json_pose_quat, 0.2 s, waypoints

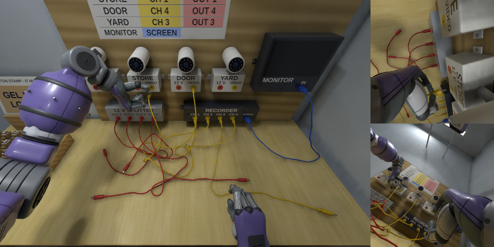R 355 -119 101, 94 8 -34, 34 3 94, 12, tips 17 28 107, 17 67 108, 6 43 74, -10 40 66. L 645 118 216, 40 -88 -25, 5 -25 97, 1, tips 18 -34 107, 19 -55 109, 6 -45 63, -10 -43 55. Base. Head 0 43. Camera 177 0 515, 74 0 -68, 0 -100 0
{"right": {"position": [0.355, -0.119, 0.101], "rotation": [0.387, 0.553, 0.604, 0.424], "gripper": 0.012, "thumb": [0.017, 0.028, 0.107], "index": [0.017, 0.067, 0.108], "middle": [0.006, 0.043, 0.074], "ring": [-0.010, 0.040, 0.066]}, "left": {"position": [0.645, 0.118, 0.216], "rotation": [0.593, 0.778, 0.147, 0.147], "gripper": 0.001, "thumb": [0.018, -0.034, 0.107], "index": [0.019, -0.055, 0.109], "middle": [0.006, -0.045, 0.063], "ring": [-0.010, -0.043, 0.055]}, "base": [0.000, 0.000, 0.000], "head": [-0.001, 0.742]}

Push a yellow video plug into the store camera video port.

{"right": {"gripper": 0.013, "ring": [-0.010, 0.040, 0.065]}, "left": {"position": [0.645, 0.118, 0.215], "rotation": [0.591, 0.779, 0.147, 0.150], "gripper": 0.000, "thumb": [0.019, -0.046, 0.101], "index": [0.021, -0.043, 0.102], "middle": [0.006, -0.044, 0.063]}}
